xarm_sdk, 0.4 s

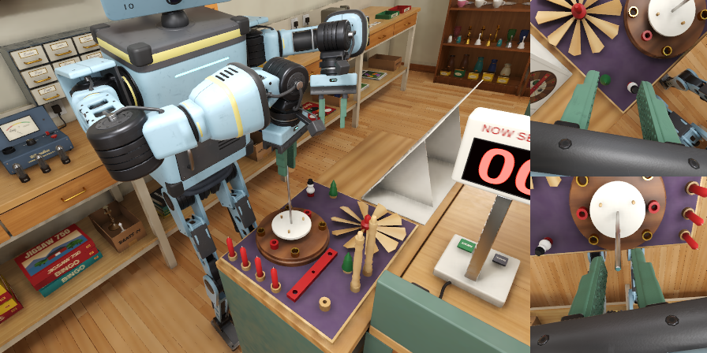R 406 -22 246, -6 0 -100, 19 -98 -1, 26. L 394 166 274, 21 -29 -93, -81 -59 0, 39. Base. Camera 846 -459 665, -63 52 -58, 69 71 -10
right.set_servo_cartesian([405.7, -22.2, 246.0, -179.6, 3.1, 11.2])
right.set_gripper_position(199)
left.set_servo_cartesian([394.2, 166.1, 274.2, 179.8, -21.0, -53.6])
left.set_gripper_position(302)
base.move(0.0, 0.0, 0.0)

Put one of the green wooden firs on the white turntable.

right.set_servo_cartesian([424.7, -21.9, 271.5, -179.7, 0.1, 14.1])
right.set_gripper_position(276)
left.set_servo_cartesian([394.2, 166.0, 274.2, 179.9, -21.0, -53.5])
base.move(0.0, 0.1, 0.0)
